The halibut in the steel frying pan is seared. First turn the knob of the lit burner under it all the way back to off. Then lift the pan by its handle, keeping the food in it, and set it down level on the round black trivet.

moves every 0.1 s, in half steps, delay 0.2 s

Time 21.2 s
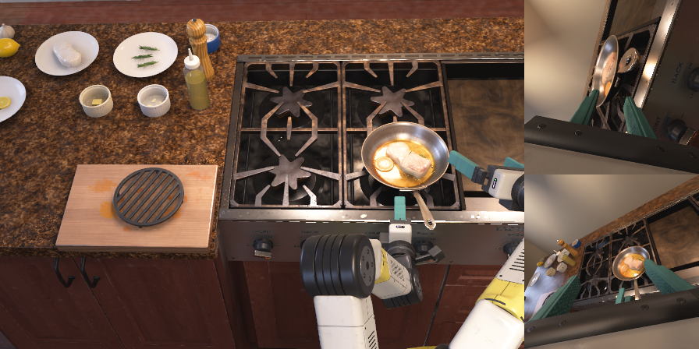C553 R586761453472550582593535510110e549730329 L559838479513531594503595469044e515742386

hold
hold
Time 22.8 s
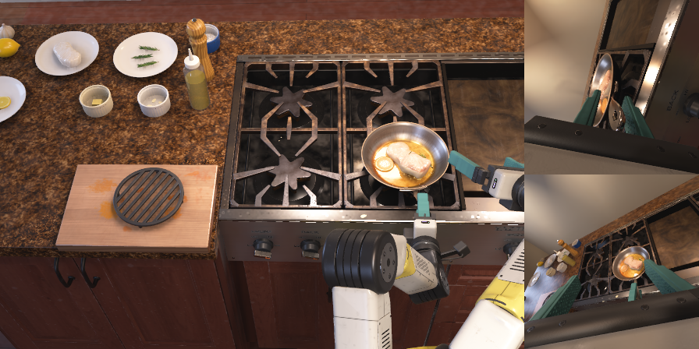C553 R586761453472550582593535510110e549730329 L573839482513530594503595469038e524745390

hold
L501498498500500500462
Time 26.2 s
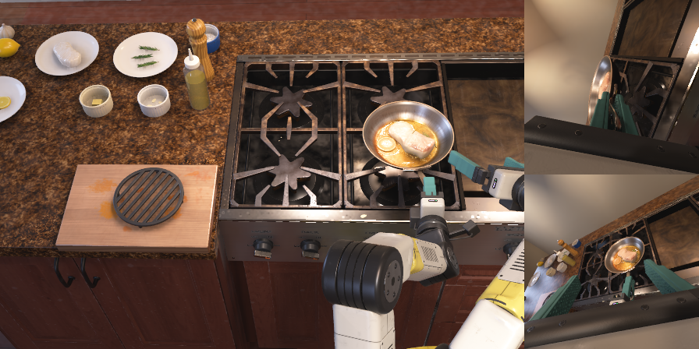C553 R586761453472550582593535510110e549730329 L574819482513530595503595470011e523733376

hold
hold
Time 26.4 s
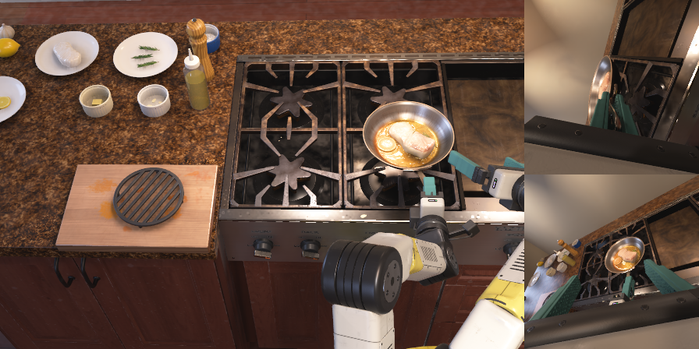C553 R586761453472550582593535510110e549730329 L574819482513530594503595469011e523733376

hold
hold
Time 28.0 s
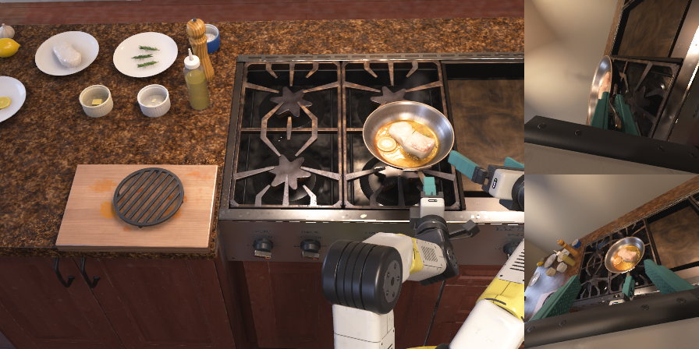C553 R586761453472550582593535510110e549730329 L574819482513530594503595469011e523733376

hold
hold
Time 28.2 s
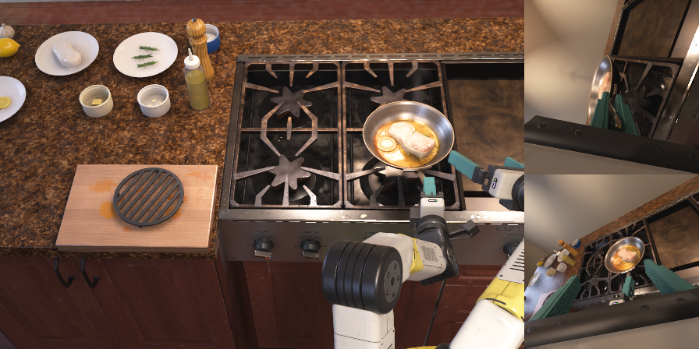C553 R586761453472550582593535510110e549730329 L574819482513530594503595469011e523733376

hold
hold
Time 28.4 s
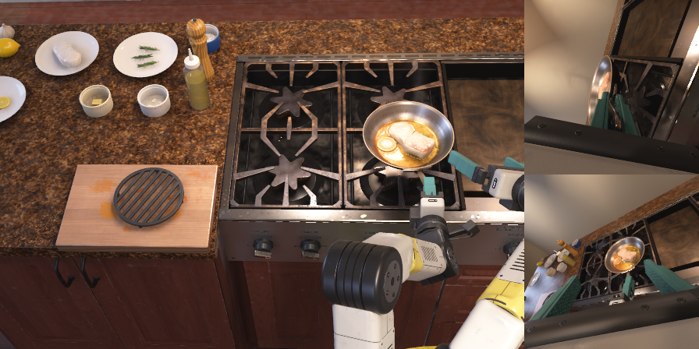C553 R586761453472550582593535510110e549730329 L574819482513530594503595469011e523733376

hold
hold
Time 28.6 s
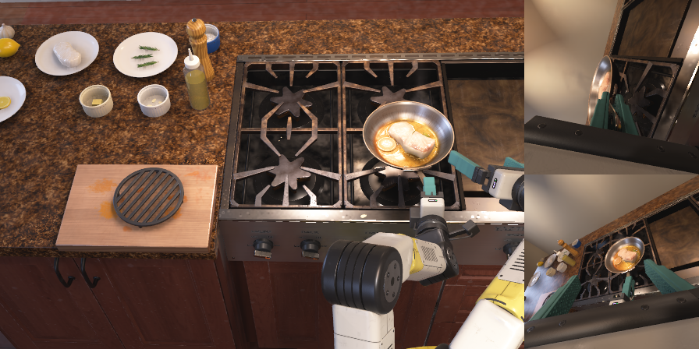C553 R586761453472550582593535510110e549730329 L574819482513530594503595469011e523733376

hold
hold
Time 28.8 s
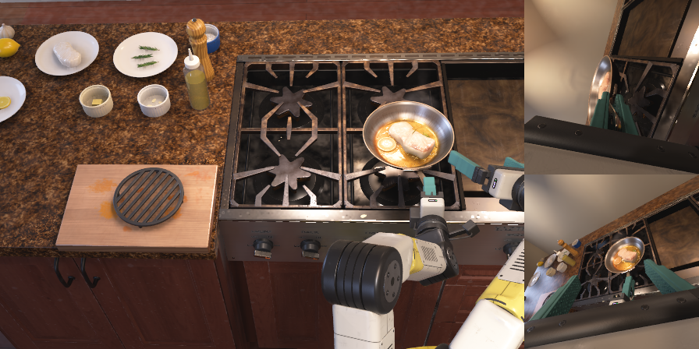C553 R586761453472550582593535510110e549730329 L574819482513530594503595469011e523733376

hold
hold
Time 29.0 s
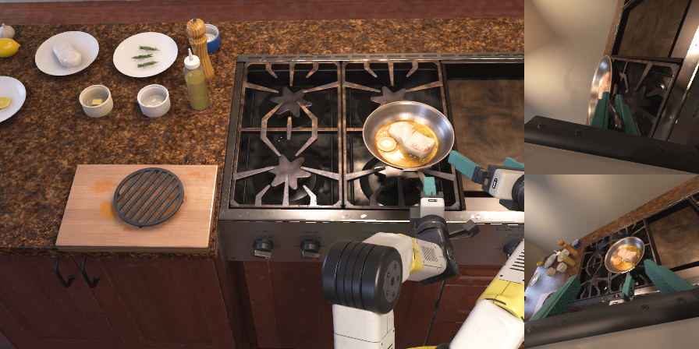C553 R586761453472550582593535510110e549730329 L574819482513530594503595469011e523733376

hold
hold
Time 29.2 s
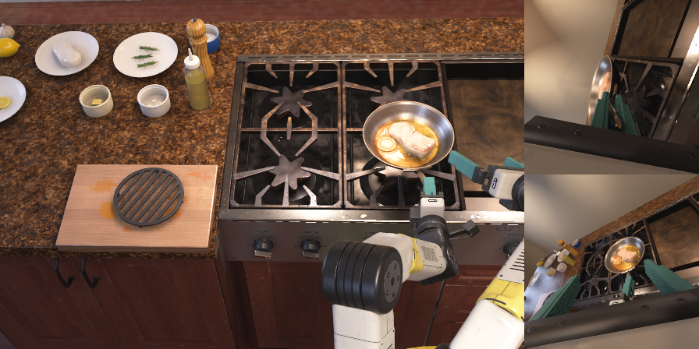C553 R586761453472550582593535510110e549730329 L574819482513530594503595469011e523733376

hold
hold
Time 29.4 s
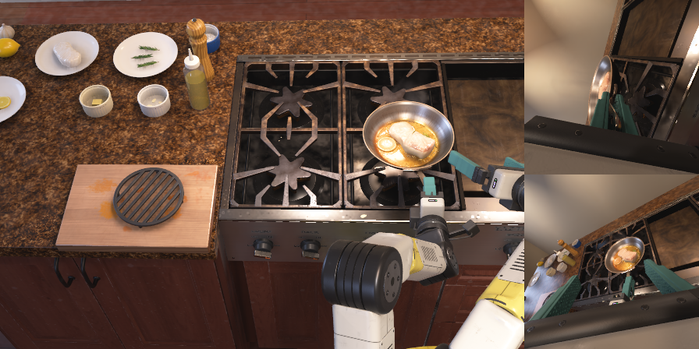C553 R586761453472550582593535510110e549730329 L574819482513530594503595469011e523733376

L493490496
L483490494511496501500
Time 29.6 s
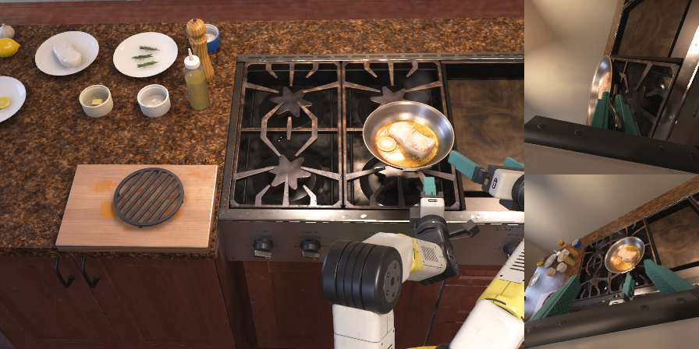C553 R586761453472550582593535510110e549730329 L574819482513530594503595469011e523733376

L467490490511488501500
L454492488511484501500
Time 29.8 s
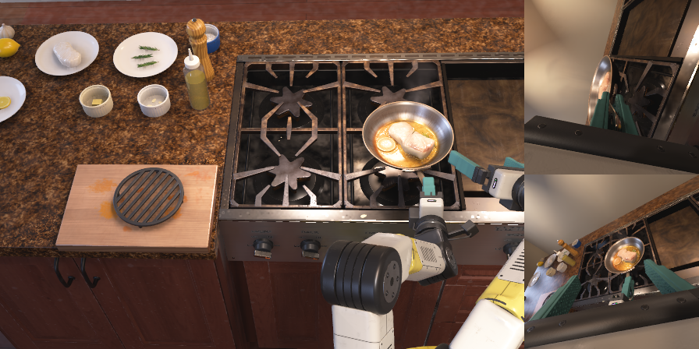C553 R586761453472550582593535510110e549730329 L573818482513530594503595469011e523733376

L437490486511482501500
L418488485511478501500
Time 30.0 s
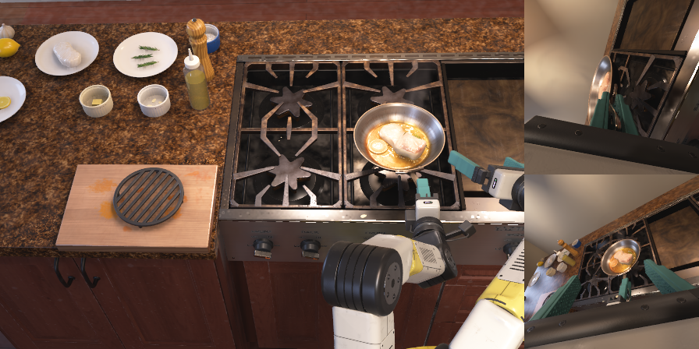C553 R586761453472550582593535510110e549730329 L569818481507530595505595470011e523732375

L402492486508472502500
L399490487510470503500
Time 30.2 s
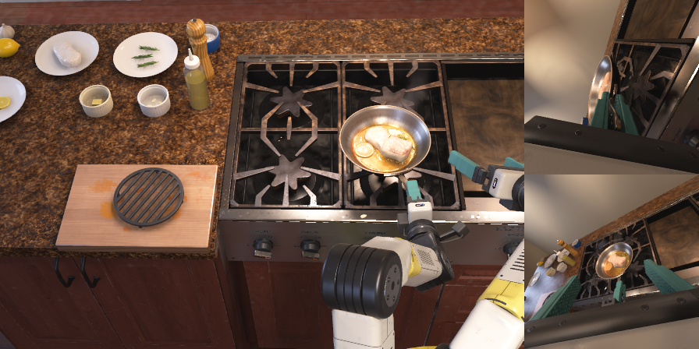C553 R586761453472550582593535510110e549730329 L561818479500530595508595470011e523731373

L395492490510470503500
L394490493510472503500
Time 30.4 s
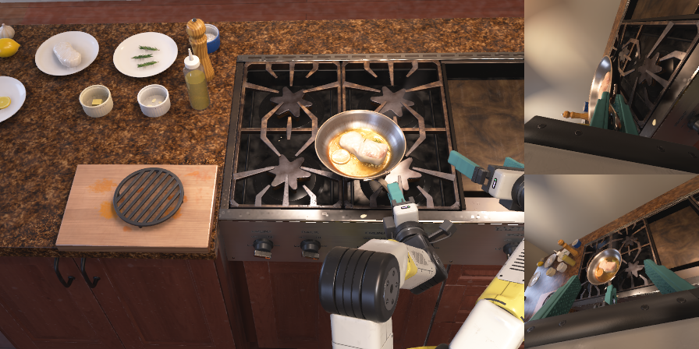C553 R586761453472550582593535510110e549730329 L550818478489531595512595471011e522730371

L391490498510470503500e479500498
L390492500510470503500e479504505
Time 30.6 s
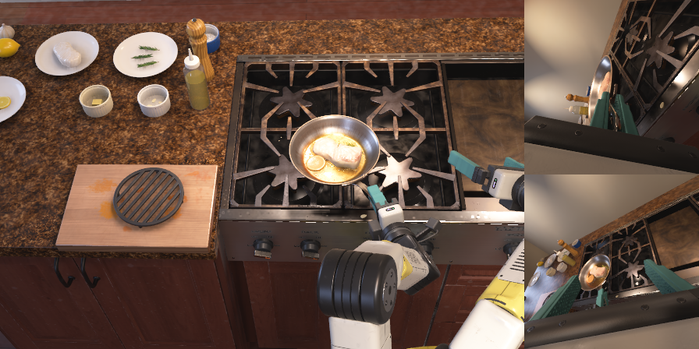C553 R586761453472550582593535510110e549730329 L542818477481530593514595472011e521729370

L389494502511470505500e481508511
L390494505510470507500e481512515
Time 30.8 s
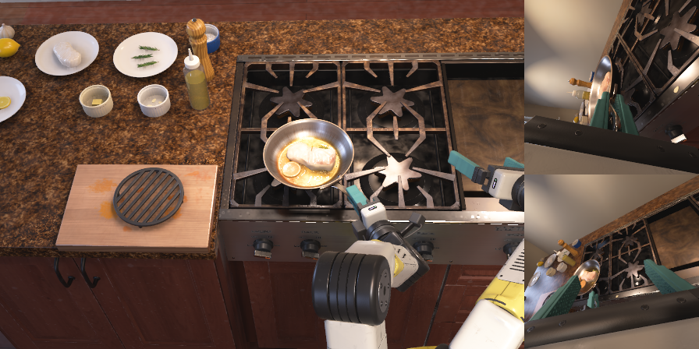C553 R586761452472550582593535510110e549730329 L526818477468531589520595474011e519729369

L390496509508470506500e482514518
L391494512508472506500e483516520
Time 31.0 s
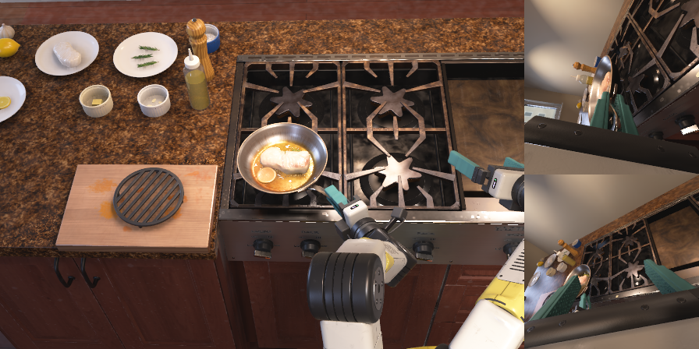C553 R586761452472550582593535510110e549730329 L514818478458531585522595477011e517729370

L393496513508472506500e481520524
L393496513508472506500e481522529
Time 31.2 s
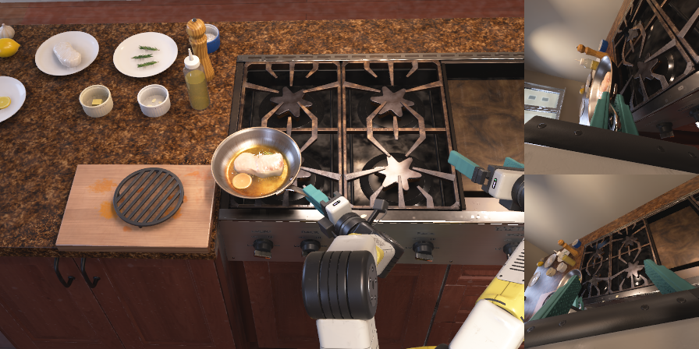C553 R586761452472550582593535510110e549730329 L505818479450531581525595479011e515730371

L393496515507472508500e480526530
L395496516506474510500e480530535
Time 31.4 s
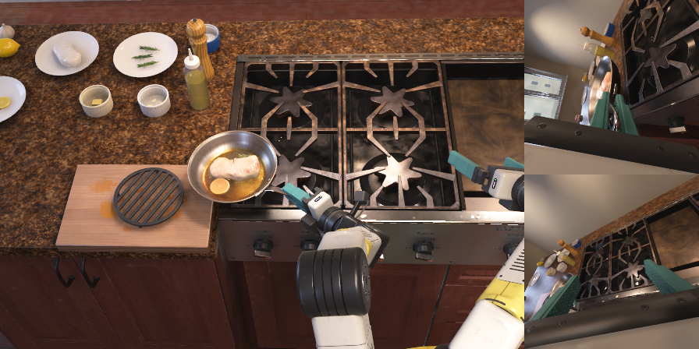C553 R586761452472550582593535510110e549730329 L490819481440532573528594483011e512732373

L394496518507474508500e480532535
L398494520507476508500e479536537
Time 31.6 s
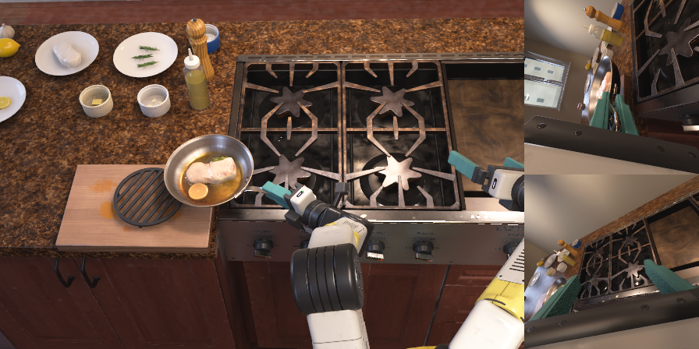C553 R586761452472550582593535510110e549730329 L478819483432532567530594486011e510735376

L406496517504478509500e481536537
L416496516504482509500e483536534
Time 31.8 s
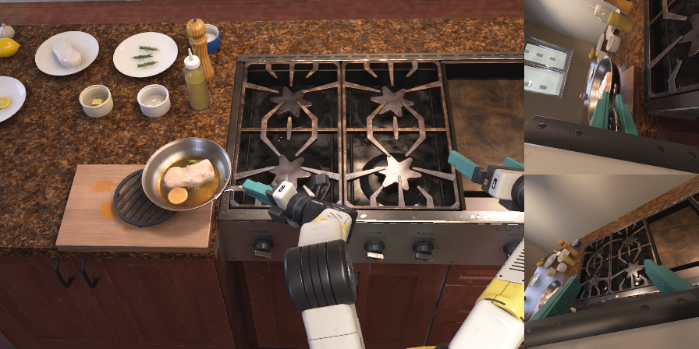C553 R586761452472550582593535510110e549730329 L466820485426532560532594489011e508738379

L433494513505486512500e486534531
L448492510504488511500
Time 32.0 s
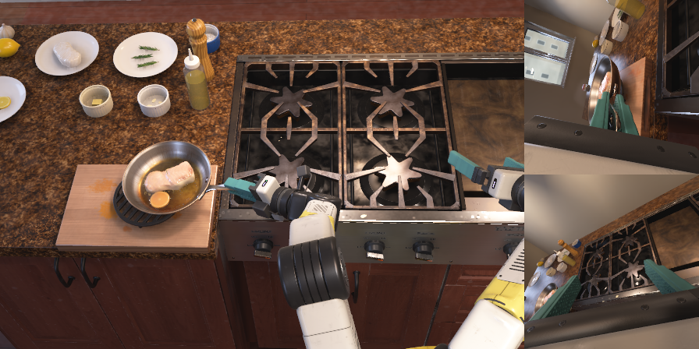C553 R586761452472550582593535510110e549730329 L456820487422532553533594492011e505741383

L467494508504492509500
L480492503504496509500
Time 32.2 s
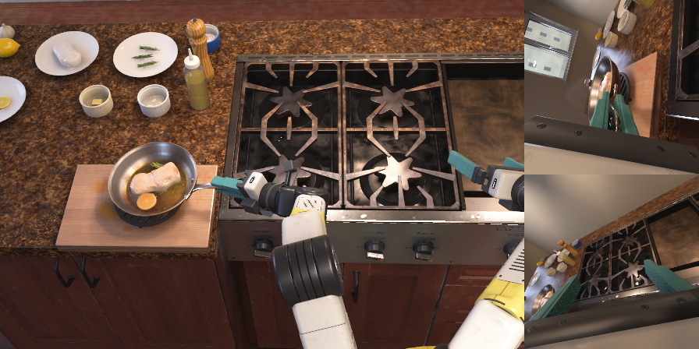C553 R586761452472550582593535510110e549730329 L449820489419531549533594494011e503744385

L493492501
L498492499500500513500
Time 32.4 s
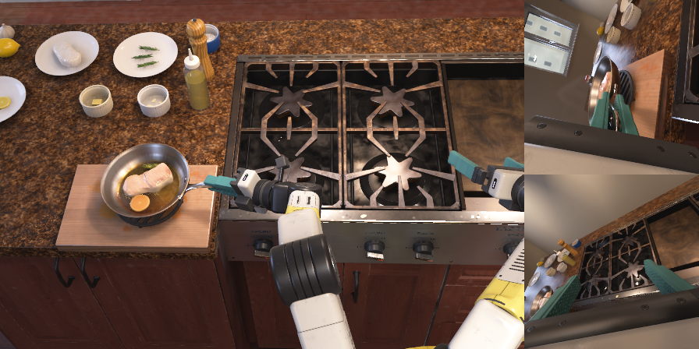C553 R586761452472550582593535510110e549730329 L446821490417532547534594495011e502746387

L501492498499500515500
L501492498499500515500
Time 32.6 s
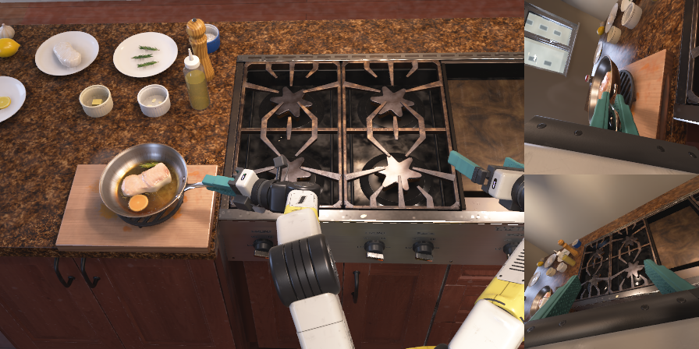C553 R586761452472550582593535510110e549730329 L445820490417532546534594495011e501746387

hold
hold
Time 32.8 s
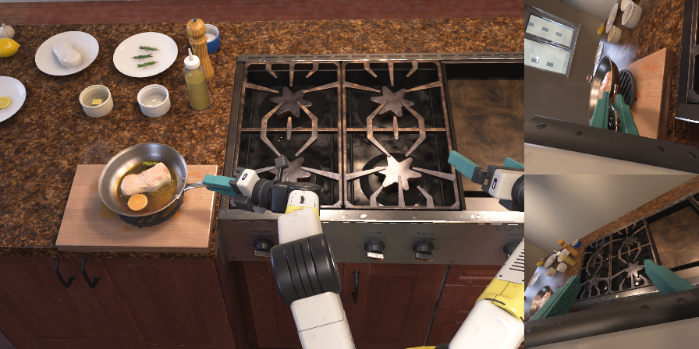C553 R586761452472550582593535510110e549730329 L445820490417531546531595494011e502747387

L499492497502500510500
hold
